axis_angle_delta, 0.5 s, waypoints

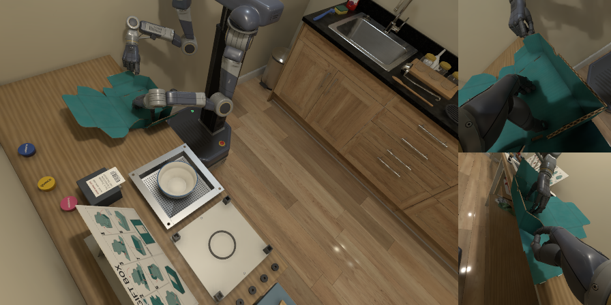R 362 -179 805, 13 17 -98, 57 80 22, 0, tips 32 79 94, 29 109 121, 5 40 64, -10 38 59, -22 38 54. L 447 72 797, 1 -1 -100, -1 100 -1, 79, tips 15 0 124, 21 -93 125, 4 -94 125, -13 -95 122, -28 -96 107. Base. Camera 866 848 1814, -49 -30 -82, -74 64 21

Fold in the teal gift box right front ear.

right position: 3.4 3.2 1.7; rotation: -0.59 0.32 0.74 21.9; thumb: 0.0 0.0 0.0; index: 0.0 0.1 0.0; middle: 0.0 0.0 0.0; ring: 0.0 0.0 0.0; little: 0.0 0.0 0.1
left position: -0.1 0.1 -0.7; rotation: -0.12 0.99 -0.02 0.5; gripper: 7.8; thumb: 0.1 -0.1 0.0; index: 0.0 0.0 0.0; middle: 0.0 0.1 0.0; ring: 0.0 0.0 0.0; little: 0.0 0.0 0.0
base: 0.1 0.0 0.0
